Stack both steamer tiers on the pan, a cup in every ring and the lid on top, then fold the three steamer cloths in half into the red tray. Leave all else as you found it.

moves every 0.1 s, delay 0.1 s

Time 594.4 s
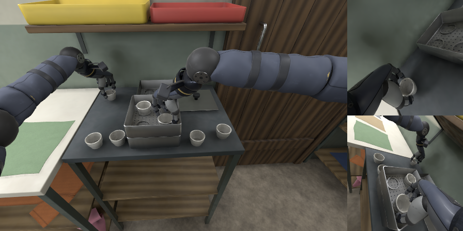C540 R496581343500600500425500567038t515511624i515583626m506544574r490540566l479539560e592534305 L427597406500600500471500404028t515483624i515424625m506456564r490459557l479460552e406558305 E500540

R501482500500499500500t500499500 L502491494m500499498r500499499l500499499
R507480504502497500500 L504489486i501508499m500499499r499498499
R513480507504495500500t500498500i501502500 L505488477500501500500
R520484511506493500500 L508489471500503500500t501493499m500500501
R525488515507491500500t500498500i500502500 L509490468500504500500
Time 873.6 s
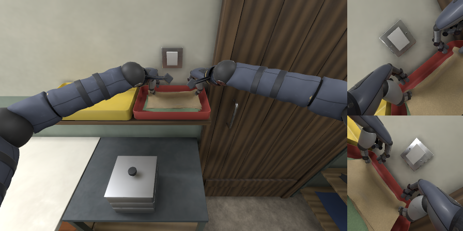C540 R525587397495591540465461585021t515529624i523564625m506565625r490540566l478539559e598548305 L482587397505591540486540410023t515472624i524434626m506434626r490460566l479461560e411561308 E500540

R501501503505507503500t500499500i500501500m500501500r500500501 L501500502506500500500i500501500m500501500e498500499
R500501503505506502500t500504500i500499500m500498500r500500499 L500500502505500500500
R500500502504504502500t500498501i500502501m500501501r500500501 L500499502504500500500
R500501501503503502500t500503500i500499500m500498500r500500499 L500501501503500500500
R500500501503503501500t500498500i500501500m500501500r500500501 L500501500503500500500
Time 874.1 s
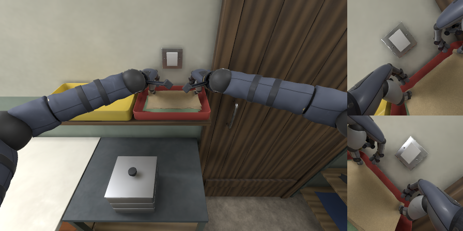C540 R525587398495588548474453584019t515530624i523564625m506564625r490540566l478539559e598552305 L482587399505588548486548413022t515472625i524435626m506435626r490460566l479461560e410563307 E500540

R500500501t500499500 L500500500
Rm500501500
hold
hold
hold
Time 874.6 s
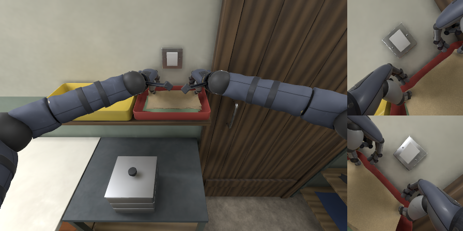C540 R525587399496587549475452584021t515529624i523565625m506565625r490540566l478539559e598553305 L482587399505587548486549414022t515472625i524435626m506435626r490460566l479461560e410563307 E500540

hold
hold
hold
R500495499 L500496500
R500490499t500498500i500501500m500501500 L500490499t500501500i500499500m500499500
R500486497 L500485497
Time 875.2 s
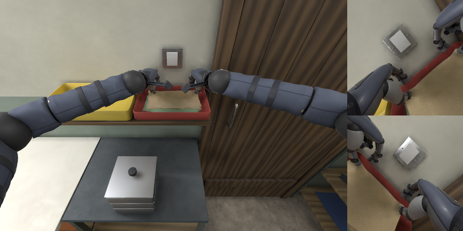C540 R525585398496587549475452584023t515528624i523566625m506566625r490540566l478539559e598552305 L482585398505587548486549414022t515472625i524435626m506435626r490460566l479461560e410562307 E500540

R500483494499501501500t500495500i500504500m500504500 L499483494t500503500i500496500m500496500
R501481488497503502500 L498481488497499500500t500504500i500496500m500496500
R502482480494504502500t500496500i500504500m500504500 L497482480494498499500t500503500
R503486473491505502500t500496500i500505500m500505500e506483494 L497486473491498499500t500505500i500495500m500495500
R503490468490506503500t500496500 L496490468490499499500t500503500i500497500m500497500
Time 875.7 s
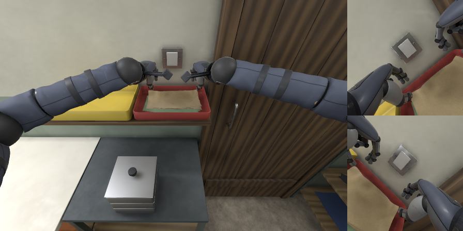C540 R526576388496592540483460590034t515523624i523572625m506572625r490540566l478539559e601546303 L481576388505592539489540409033t515477625i524429626m506429626r490460566l479461560e407557306 E500540

R503494465490505502500t500494500i500505500m500505500 L496494465490499499500t500506500i500494500m500494500e490488494
R503498464489504501500t500496500 L496498463490498500500t500503500i500498500m500498500e489488493
R502500463489503501500t500495500i500505500m500505500 L496500463490499500500t500506500i500494500m500494500
R502500462490503500500 L496501463490499500500t500503500i500498500m500498500
R502500463491503500500t501495500i500505500m500505500e508492493 L496500463490499500500t500506500i500494500m500494500
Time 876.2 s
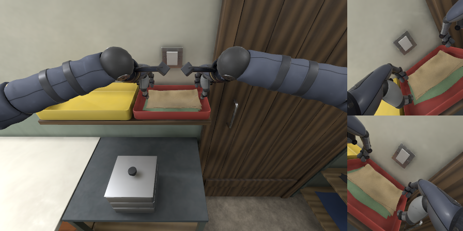C540 R528575369496597524490476596046t514517624i523577625m506577625r490540566l478539559e606541299 L478575369505597525492525404045t515483625i524423626m506423626r490460566l479461560e401552302 E500540

R502500464491502500500e507492493 L497500463491499500500t500503500i500498500m500498500
R501501466492501500500t500496500i500503500m500503500e507493493 L497500466492499500500t500505500i500495500m500496500
R500501469493501501500t500497500i500503500m500503500 L498501469493500500500t500503500i500498500
R501501472494501501500i500502500m500502500 L498501473494500500500i500497500m500497500
R501502475494501500500 L498502475494499500500t501502500
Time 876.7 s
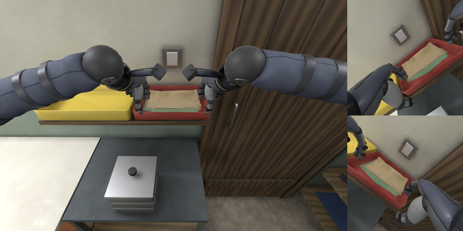C540 R528576349495599510493489599056t515511624i524582625m507582625r490540566l478539559e610539295 L477576349505599510493511401055t514488625i524418626m506418626r490460566l479461560e396550299 E500540

R500501478495500500500 L498502478495499500500
R500501481496500500500 L498501481496500500500
R500501484497500500500 L499501484497500500500
R500501487498500500500 L499501486498500500500
R500500490498500500500 L500501490498500500500
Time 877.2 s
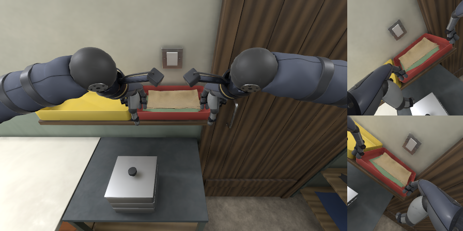C540 R528576340495600505493495600056t515511624i524582625m507582625r490540566l478539559e611538294 L476576340505600505493505400057t515489625i524418626m506418626r490460566l479461560e394550298 E500540

R500500492 L500500493
L500500496
hold
hold
hold
B500500502
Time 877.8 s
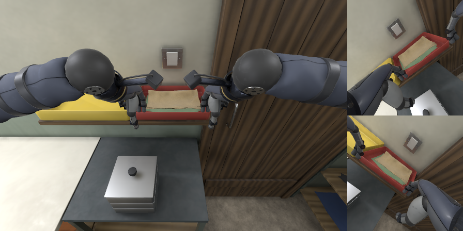C540 R528577338495600504493496600056t515511624i524582625m507582625r490540566l478539559e612538293 L476577338505600504494504400057t515489625i524418626m506418626r490460566l479461560e394550297 E500540

B500500505
B500500511
B500500517
B500500523
R498500500 L498500500 B500500528
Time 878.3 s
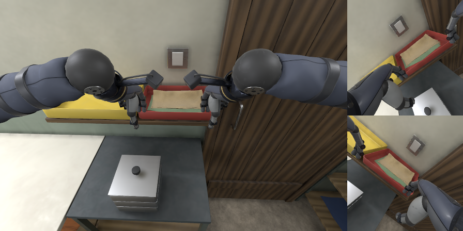C540 R528577338495600504493496600056t515511624i524582625m507582625r490540566l478539559e612538292 L476577338505600504493504400057t515489625i524418626m506418626r490460566l479461560e395550298 E500540

B500500533
B500500538
B500500543
B500500548
B500500552
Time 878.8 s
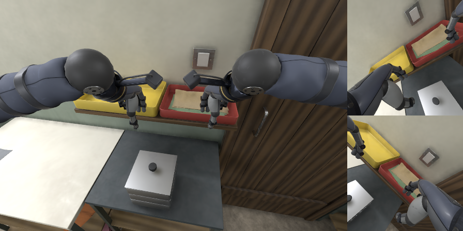C540 R528577338495600504493496600056t515511624i524582625m507582625r490540566l478539559e613538291 L476577338505600504493504400057t515489625i524418626m506418626r490460566l479461560e396550299 E500540

B500500557
B500500561
L499499499 B500500565
B500500568
R499499499 B500500571
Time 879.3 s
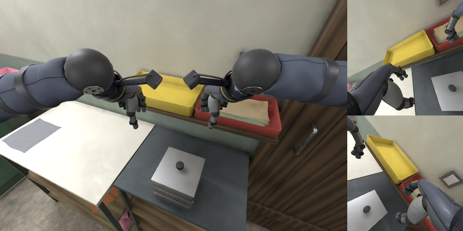C540 R528577338495600504493496600056t515511624i524582625m507582625r490540566l478539559e614538290 L475576338505600504493504400057t515489625i524418626m506418626r490460566l479461560e396550300 E500540

B500500574
R499500500 L499500500 B500500577
B500500579
B500500581
L500500499 B500500582
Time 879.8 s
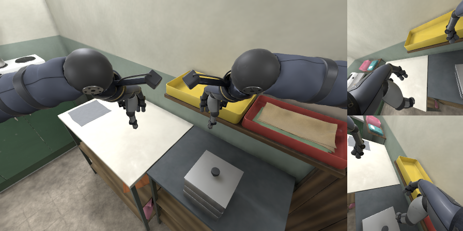C540 R528577338495600504493496600056t515511624i524582625m507582625r490540566l478539559e611538293 L475576338505600504493504400057t515489625i524418626m506418626r490460566l479461560e394550297 E500540

B500500583
B500500584
B500500585
B500500585
B500500584
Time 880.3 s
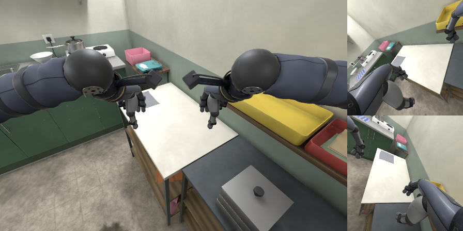C540 R528577338495600504493496600056t515511624i524582625m507582625r490540566l478539559e614538290 L475577338505600504493504400057t515489625i524418626m506418626r490460566l479461560e397550300 E500540

B500500583
B500500582
B500500581
B500500579
B500500577
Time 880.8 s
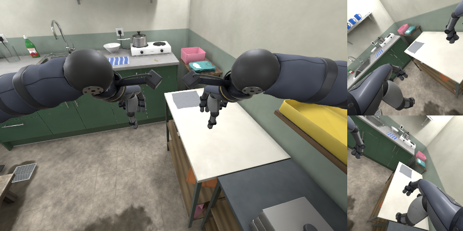C540 R528577338495600504493496600056t515511624i524582625m507582625r490540566l478539559e611538294 L475577338505600504493504400057t515489625i524418626m506418626r490460566l479461560e394550297 E500540

B500500574
B500500570
B500500567
B500500564
B500500560
